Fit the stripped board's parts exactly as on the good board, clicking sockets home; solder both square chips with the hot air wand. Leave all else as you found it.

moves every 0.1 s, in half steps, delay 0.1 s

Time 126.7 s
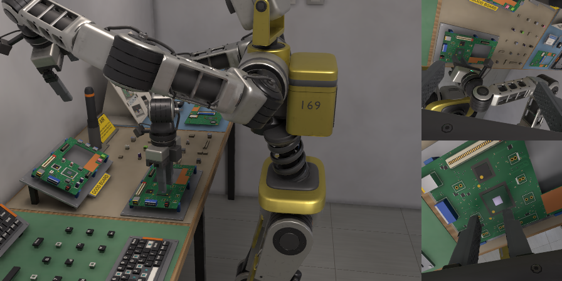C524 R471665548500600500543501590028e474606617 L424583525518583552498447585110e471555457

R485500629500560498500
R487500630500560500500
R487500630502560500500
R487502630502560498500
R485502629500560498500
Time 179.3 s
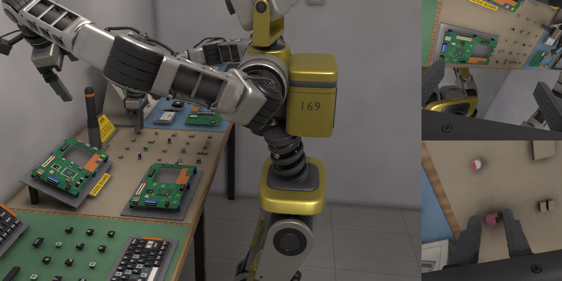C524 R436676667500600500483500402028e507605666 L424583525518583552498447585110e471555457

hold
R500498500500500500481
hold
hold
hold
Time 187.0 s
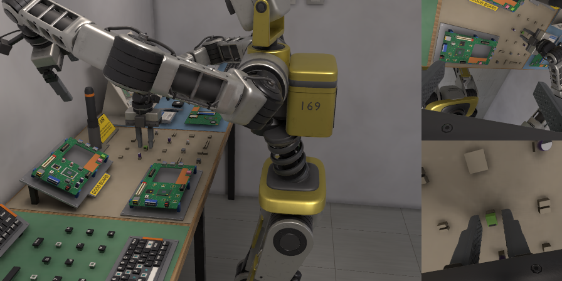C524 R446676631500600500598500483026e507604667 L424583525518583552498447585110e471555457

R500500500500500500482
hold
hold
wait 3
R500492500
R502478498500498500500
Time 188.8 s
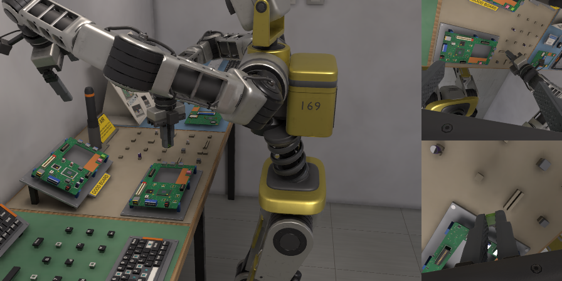C524 R470663603500600501574500568011e503599666 L424583525518583552498447585110e471555457

R568502418498424500500
R556504430498438500500e453506456
R538506456500460500500
R518506477500480500500
R508504491500492500500
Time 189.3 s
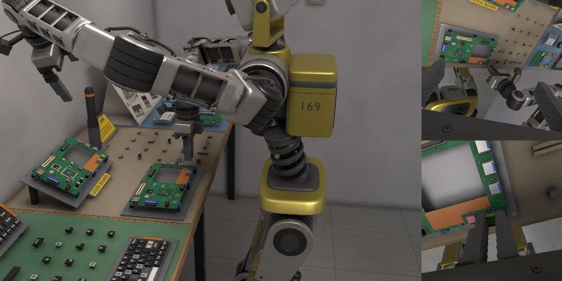C524 R486664583500600500520500598011e491602655 L424583525518583552498447585110e471556457

hold
hold
hold
hold
R498512502
R500522502
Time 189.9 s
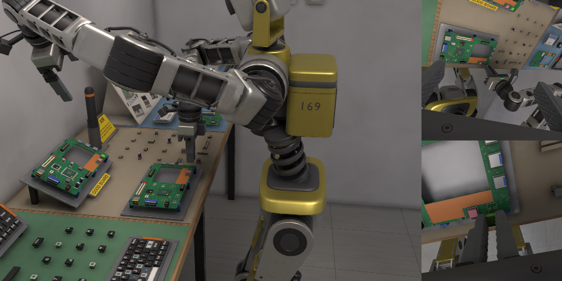C524 R487664582500600500517500599011e491602654 L424583525518583552498447585110e471556457

R500526502
R500522500
R500516500
R500512500
R500508500
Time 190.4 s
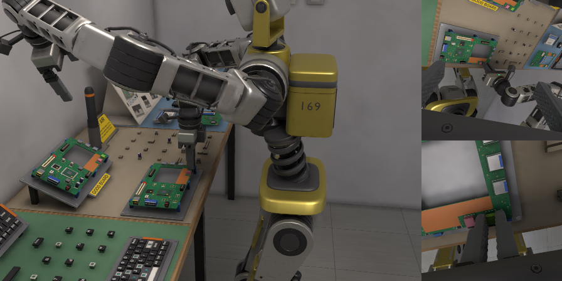C524 R487670582500600500517500599011e491605654 L424583525518583552498447585110e471556457

R500506500
hold
hold
R500502500500500500510
R500502500500500500507
hold
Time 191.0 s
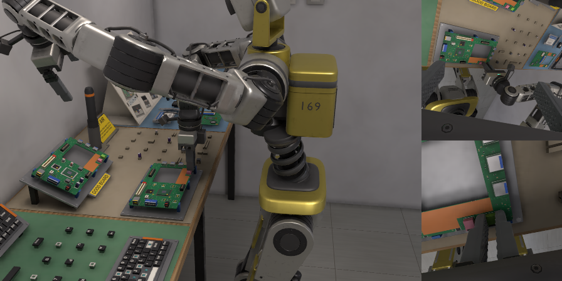C524 R487671582500600500517500599013e492606654 L424583525518583552498447585110e471556457

hold
hold
hold
R500490500
R500480502
R502472512
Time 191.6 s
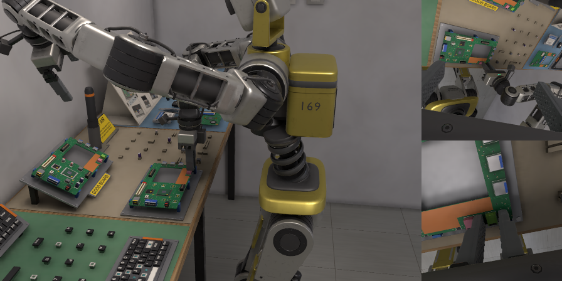C524 R487670582500600500517500599018e492606654 L424583525518583552498447585110e471556457

R505472529500500500508
R513486557
R515502580
R518520586
R517530578
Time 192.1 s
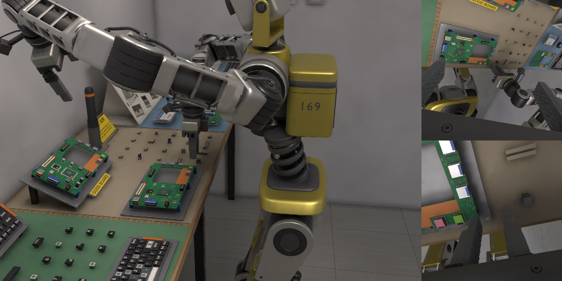C524 R489667596499600500517500599026e502601664 L424583525518583552498447585110e471556457

R513528555
R507518530
R502510511
R499504504
hold
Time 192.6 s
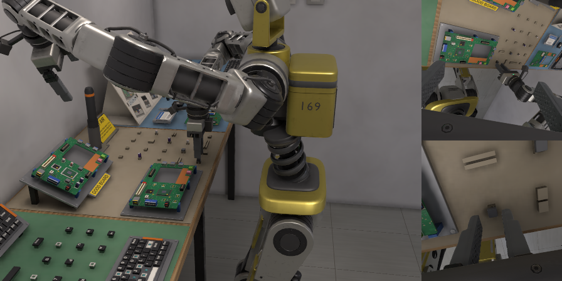C524 R492672606500600500517500599026e516600672 L424583525518583552498447585110e471556457

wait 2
R500508500
R500518502
R500520502
R498516500
R498510500
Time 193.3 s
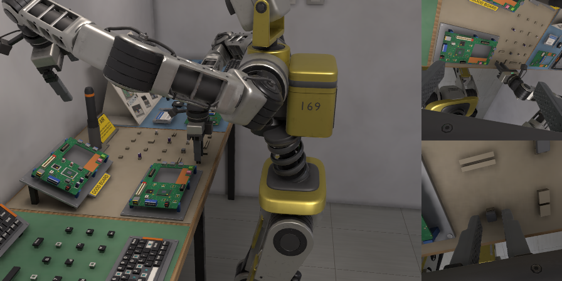C524 R491675607500600500517500599026e516601672 L424583525518583552498447585110e471556457

R500504500
hold
R500500500500500500482
hold
hold
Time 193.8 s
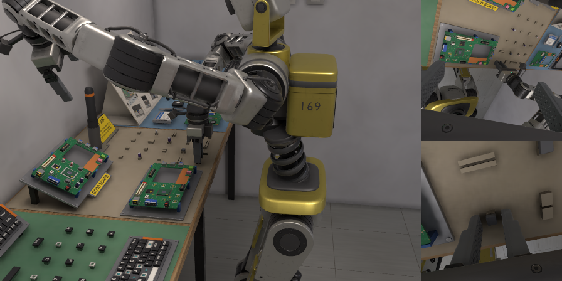C524 R491676606500600500517500599012e515602672 L424583525518583552498447585110e471556457

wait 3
R500492500
R500478498
R496456487
R491440470
R482448436
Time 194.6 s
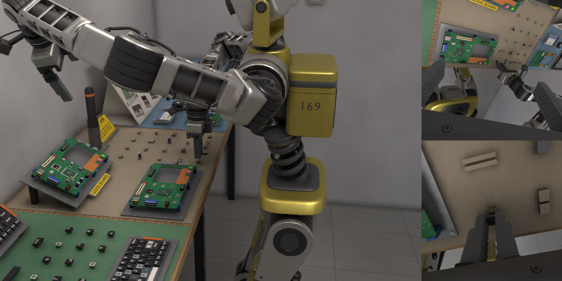C524 R491671605499600500517500599011e515600672 L424583525518583552498448585110e471556457

R471468406e392500431
R464486387
R462496376
R463500370
R461500370498500500500
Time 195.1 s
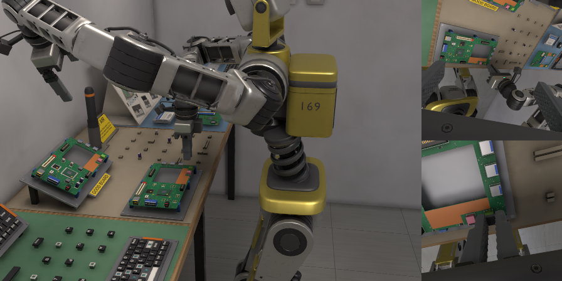C524 R483663581500600501517499599011e489601652 L424583525518584552498448585110e471556457

R462500372
R462500374
R466502385
R471504404
R480506438
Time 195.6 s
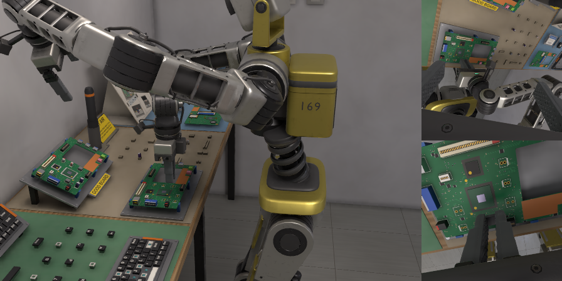C524 R473663547501600501517499598011e474605619 L424583525518584552498448585110e471556457

R489506470
R496506489
hold
hold
hold
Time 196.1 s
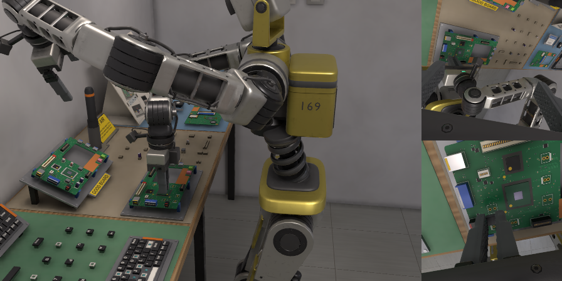C524 R471665538500600500517500599011e473605610 L424583525518583552498447585110e471556457

hold
R500510502
R500522502
R500526502
R500522500
R500516500
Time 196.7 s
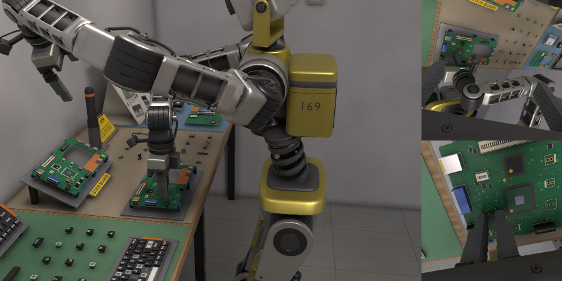C524 R471669539500600500517500599011e473607611 L424583525518583552498447585110e471556457

R500512500
R500508500
R500506500
hold
hold
R500502500500500500510
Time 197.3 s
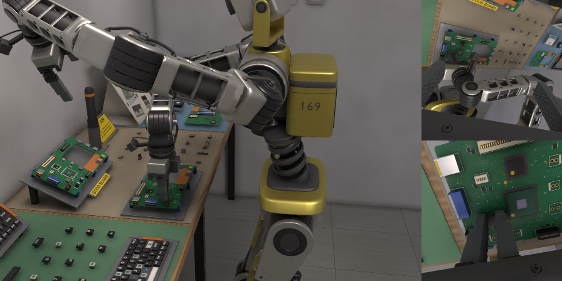C524 R471671539500600500517500599011e474608610 L424583525518583552498447585110e471556457

R500502500500500500507
hold
hold
hold
hold
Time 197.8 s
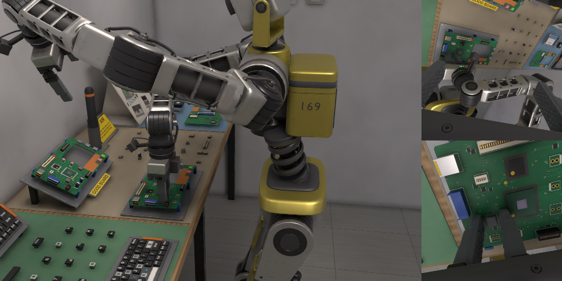C524 R471671539500600500517500599020e474608610 L424583525518583552498447585110e471556457

hold
hold
R500488500
R500478502500500500508
R501472516
R504474537
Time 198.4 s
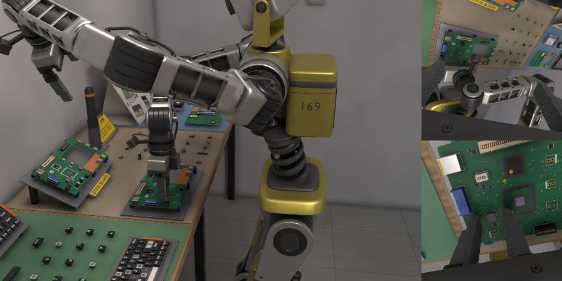C524 R471668539500600500517500599026e473607611 L424583525518583552498447585110e471556457

R506484572
R507494603
R510500623
R511500630
R513500632
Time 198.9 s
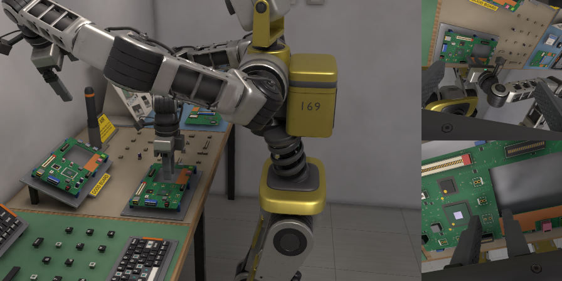C524 R473665563500600500517500599026e477604632 L424583525518583552498447585110e471556457

R512500634
R512502636
R512504636
R512510634
R511516632
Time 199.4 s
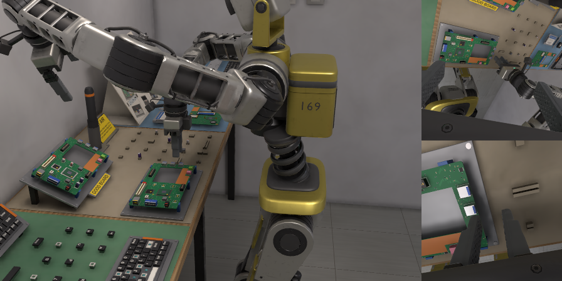C524 R476666599500600499517501599026e500599663 L424583525518583552498447585110e471556457

R511524619
R508528601
R505522566
R502512535
R500506512
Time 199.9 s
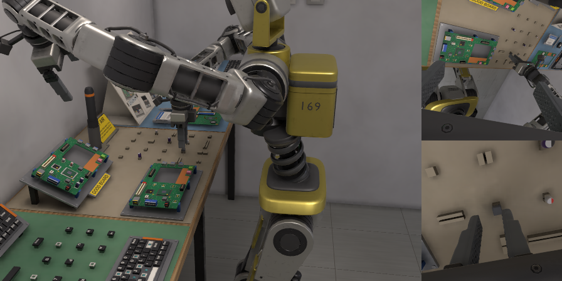C524 R478671624500600499517501599026e524596676 L424583525518583552498447585110e471556457

hold
R500500500
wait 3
R500508500
R498518502
R498520502
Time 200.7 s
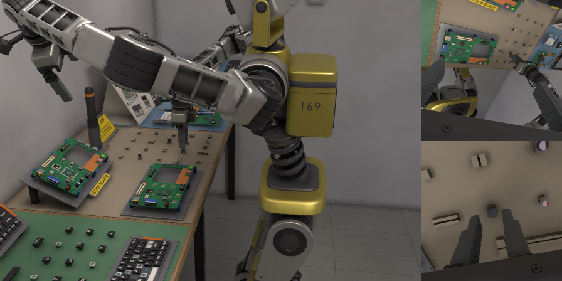C524 R478672625500600500517500599026e525596676 L424583525518583552498447585110e471556457

R500516502
R502510500
R500506498
hold
hold
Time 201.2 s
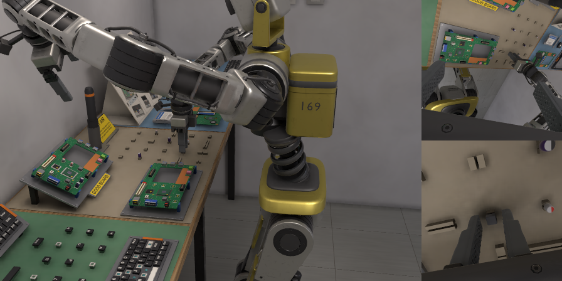C524 R478676626500600500517500599026e524598676 L424583525518583552498447585110e471556457

R500500500500500500482
hold
hold
hold
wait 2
R500490500
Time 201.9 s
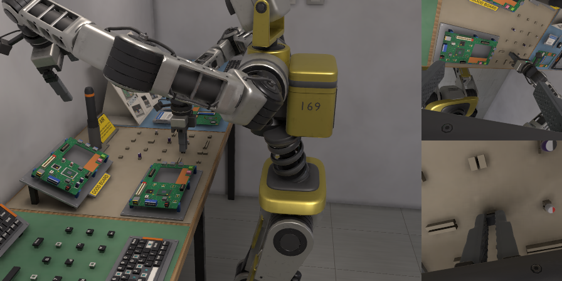C524 R478676626500600500517500599011e524598676 L424583525518583552498447585110e471556457

R500478498
R498458488
R499444471
R498448439e454486486
R497466408
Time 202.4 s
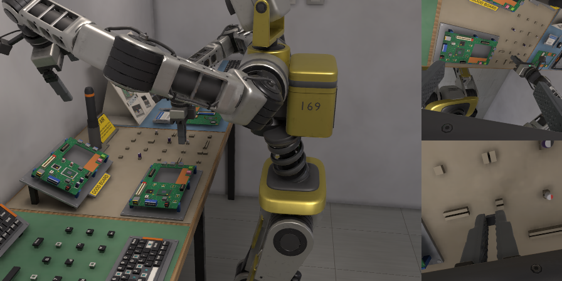C524 R478666621500600500517500598011e524596676 L424583525518583552498447585110e471556457

R495484386
R493496373
R494500367
R494500367
R495500369
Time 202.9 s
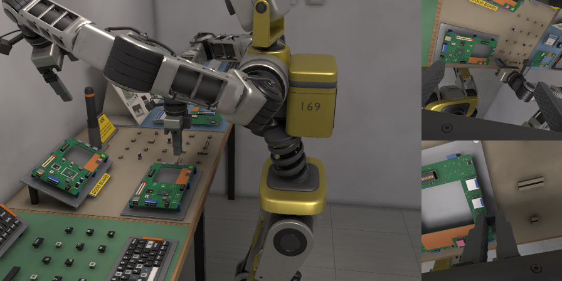C524 R476663589500600500517500599011e497599661 L424583525518584552498448585110e471556457

R495500371e420514385
R495500384
R496502404
R498506439
R499506469
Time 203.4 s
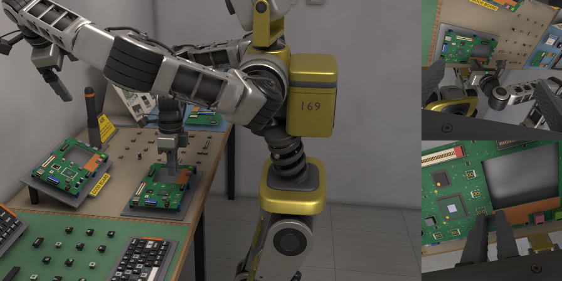C524 R475664559500600500517499599011e478603633 L424583525518583552498448585110e471556457

R500506488
hold
R500500500
hold
hold
R500510502
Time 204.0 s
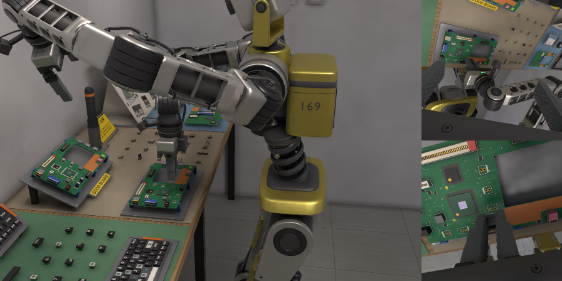C524 R475665557500600500517500599011e476604629 L424583525518583552498447585110e471556457

R500522502
R500526502
R500522500
R500516500
R500512500
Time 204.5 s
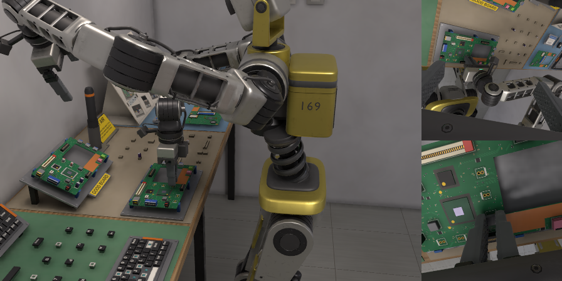C524 R475670557500600500517500599011e477606629 L424583525518583552498447585110e471556457

R500508500
R500506500
hold
hold
R500502500500500500510
R500502500500500500507
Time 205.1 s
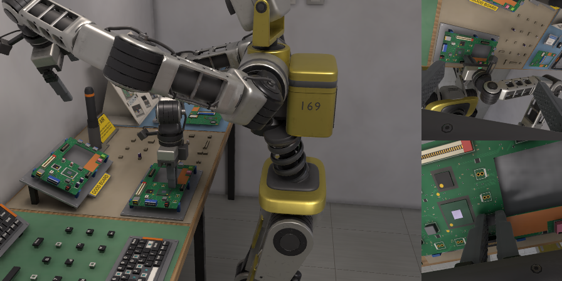C524 R475671557500600500517500599011e477607629 L424583525518583552498447585110e471556457

hold
hold
hold
hold
R500488500
R502478502
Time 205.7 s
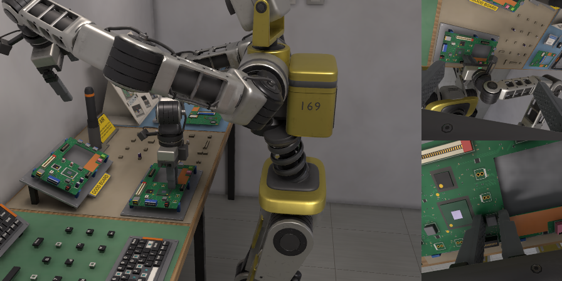C524 R475671557500600500517500599018e477607629 L424583525518583552498447585110e471556457

R502472514500508500500
R503472533500518500504
R503482567500536500500
R506494598500552500500
R509500619500562500500
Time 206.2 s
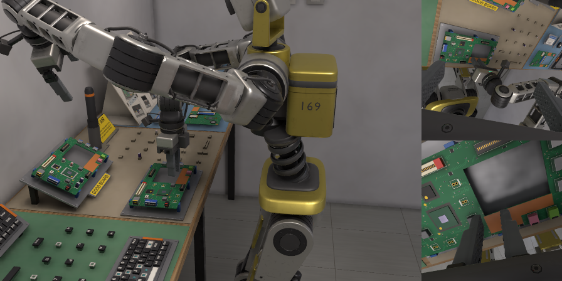C524 R476665568500600500536500593022e480604637 L424583525518583552498447585110e471556457

R509500627500568500500
R509500631500570498500
R510500633500570498500
R510502633502570500500
R510502633502572500500
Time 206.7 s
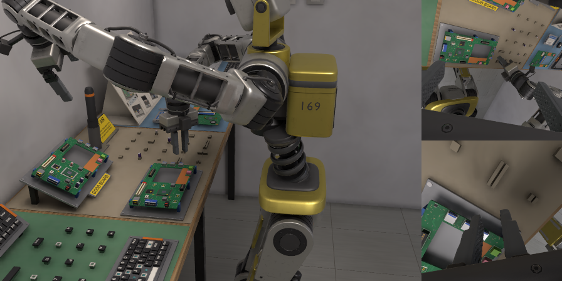C524 R478665602500600499584500554022e504601666 L424583525518583552498447585110e471556457

R509508631502570498500
R509516629500568498500
R509522617500562500500
R508524599502552500500
R503520565502534500500
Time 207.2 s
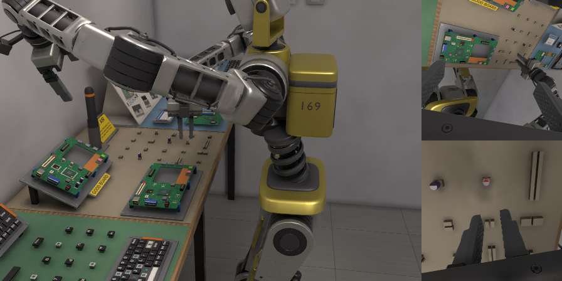C524 R481669635500600499600500495022e534596678 L424583525518583552498447585110e471556457

R501512533502518500500
R500506512
hold
R500500500500500500500
hold
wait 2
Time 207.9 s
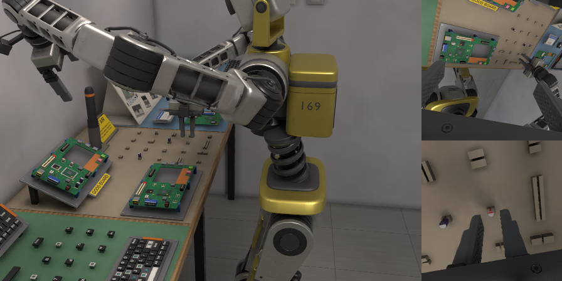C524 R481671642500600500599500483022e539595679 L424583525518583552498447585110e471556457

R500510502
R500520502
R502522502
R500518500
R500512500
R500506500
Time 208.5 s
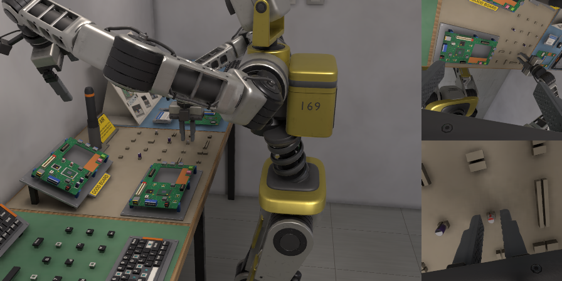C524 R481675642500600500599500483022e538596679 L424583525518583552498447585110e471556457

hold
hold
R500500500500500500485
hold
hold
hold
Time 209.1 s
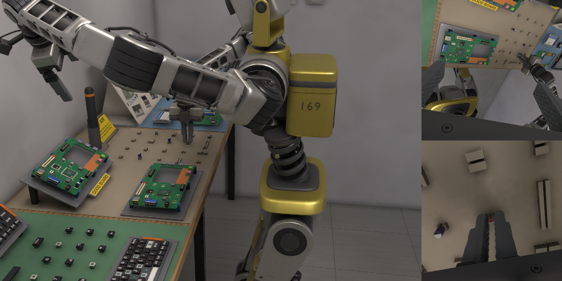C524 R481676642500600500599500483007e538596679 L424583525518583552498447585110e471556457

hold
R500500500500500500497
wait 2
R500490500
R498478498
R496456485
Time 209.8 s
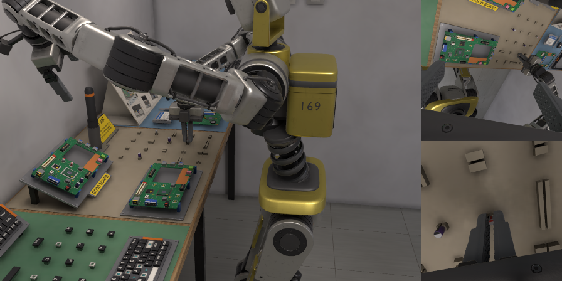C524 R481675642500600500599500483007e538596679 L424583525518583552498447585110e471556457

R493442468
R486448437e456494495
R477468407
R471486384
R470496373
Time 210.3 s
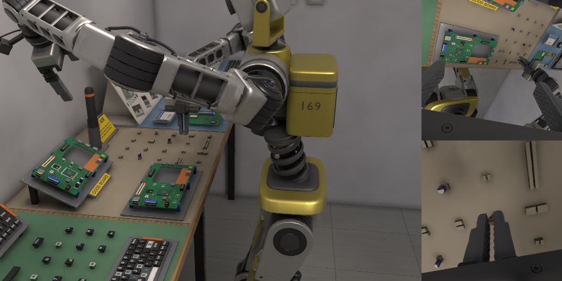C524 R478664629500600500599500483007e530595678 L424583525518584552498448585110e471555457

R471500369
R469500369e380524429
R469500369e386516418
R469500371
R471500371
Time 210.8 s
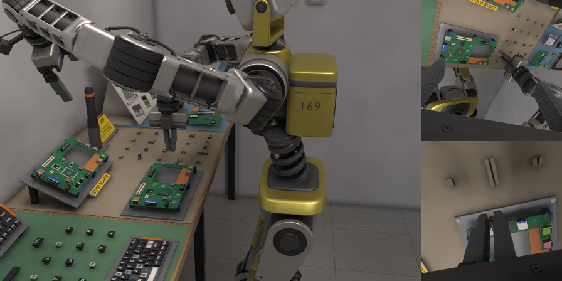C524 R470663595500600501599500483007e498602661 L424583525518584552498448585110e471556457

R471500371
R475500384
R478502401
R486506435
R493508468
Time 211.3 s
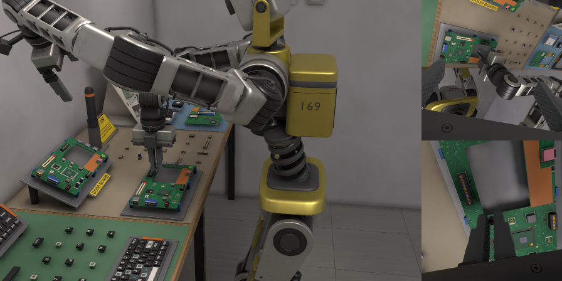C524 R462664564500600501599500483007e479606633 L424583525518584552498448585110e471556457

R498506489
hold
hold
hold
hold
R500510502
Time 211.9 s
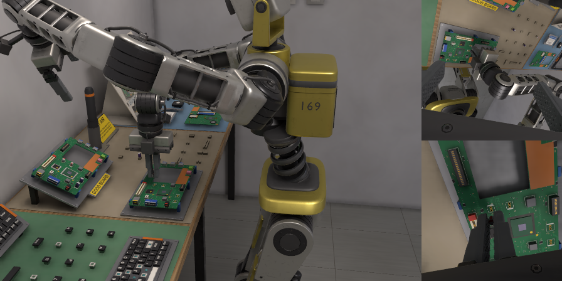C524 R462665559500600500599500483007e477607629 L424583525518583552498447585110e471556457

R500520502
R500524502
R500522500
R500518500
R500512500
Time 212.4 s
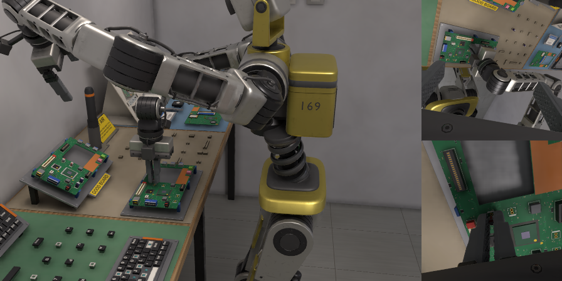C524 R462670560500600500599500483007e478609629 L424583525518583552498447585110e471556457

R500508500
R500506500
hold
hold
R500502500500502500507
hold
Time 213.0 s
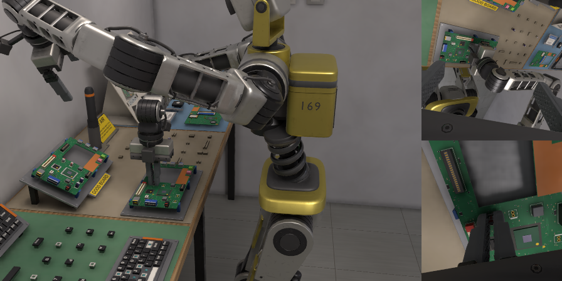C524 R462671560500600500599500483007e478610629 L424583525518583552498447585110e471556457

hold
hold
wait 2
R500488500
R499476504500500500508
R497470518500506500500
